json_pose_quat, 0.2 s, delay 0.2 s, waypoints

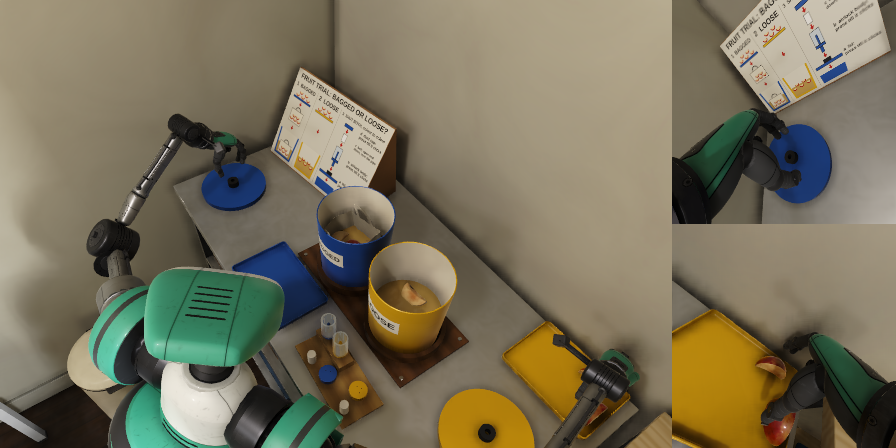R 636 -614 840, 8 -3 -100, 95 -30 8, 96, tips 15 -12 123, 24 106 124, 6 106 125, -10 40 66, -22 39 60. L 626 455 933, 0 1 -100, -100 5 0, 60, tips 15 -9 124, 24 -84 125, 6 -84 125, -10 -40 66, -21 -40 59. Base. Camera -71 -400 1898, 54 37 -76, 57 -82 0
{"right": {"position": [0.636, -0.614, 0.840], "rotation": [0.034, 0.807, 0.589, 0.023], "gripper": 0.096, "thumb": [0.015, -0.012, 0.123], "index": [0.024, 0.106, 0.124], "middle": [0.006, 0.106, 0.125], "ring": [-0.010, 0.040, 0.066], "little": [-0.022, 0.039, 0.060]}, "left": {"position": [0.626, 0.455, 0.933], "rotation": [0.001, -0.691, 0.723, 0.003], "gripper": 0.060, "thumb": [0.015, -0.009, 0.124], "index": [0.024, -0.084, 0.125], "middle": [0.006, -0.084, 0.125], "ring": [-0.010, -0.040, 0.066], "little": [-0.021, -0.040, 0.059]}, "base": [0.000, 0.000, 0.000]}

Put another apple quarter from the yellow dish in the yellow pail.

{"right": {"position": [0.638, -0.614, 0.808], "thumb": [0.015, -0.013, 0.123], "index": [0.024, 0.106, 0.125], "middle": [0.006, 0.107, 0.125], "little": [-0.021, 0.039, 0.060]}, "left": {"position": [0.626, 0.454, 0.933], "rotation": [-0.002, -0.691, 0.723, 0.000], "thumb": [0.015, -0.008, 0.124], "index": [0.025, -0.083, 0.126], "middle": [0.006, -0.085, 0.125]}}
